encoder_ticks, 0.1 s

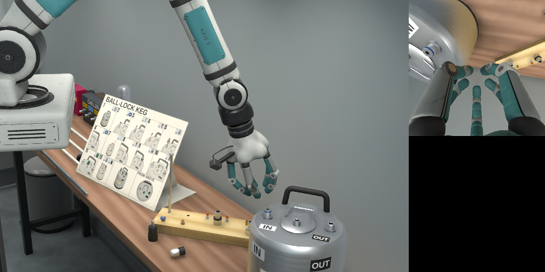R joints 4 38 116 0 7 -69, 596 -33 263, 31 -2 -95, 39 91 11, 32, tips 0 -24 147, 23 -7 146, 14 19 146, -14 19 146, -23 -7 146. Torso joints 872. Base. Camera 252 -1190 859, 17 92 -36, 99 -17 2
2089,2485,3370,2050,2133,1258,32,0,-24,147,23,-7,146,14,19,146,-14,19,146,-23,-7,146,872,0,0,2048

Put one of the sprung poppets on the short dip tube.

2047,2510,3430,2038,1952,1333,33,0,-25,147,23,-7,146,15,20,147,-15,20,146,-23,-7,146,872,0,0,2048
